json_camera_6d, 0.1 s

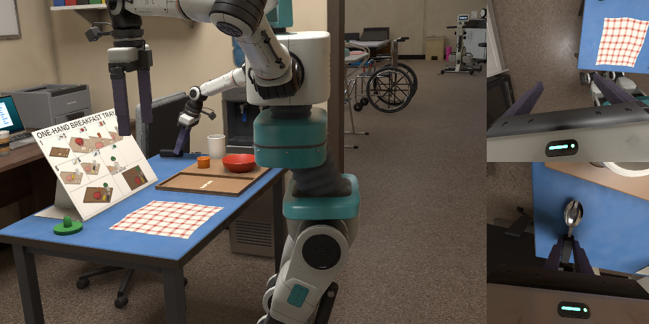R -269 -49 2267, -35 87 35, -27 26 -93, 27. L -235 -85 1194, 4 96 26, 17 -27 95, 128. Base. Camera 1331, -4 -96 -26
{"right": {"position": [-0.269, -0.049, 2.267], "rotation": [0.897, 0.417, -0.148, -0.273, 0.258, -0.927], "gripper": 0.027}, "left": {"position": [-0.235, -0.085, 1.194], "rotation": [-0.985, -0.002, 0.172, 0.166, -0.266, 0.949], "gripper": 0.128}, "base": [0.000, 0.000, 0.000]}

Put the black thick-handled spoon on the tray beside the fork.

{"right": {"position": [-0.270, -0.064, 2.263], "rotation": [0.897, 0.418, -0.147, -0.273, 0.259, -0.927], "gripper": 0.023}, "left": {"position": [-0.235, -0.085, 1.193], "rotation": [-0.985, -0.002, 0.172, 0.166, -0.266, 0.949], "gripper": 0.128}, "base": [0.000, 0.000, 0.000]}
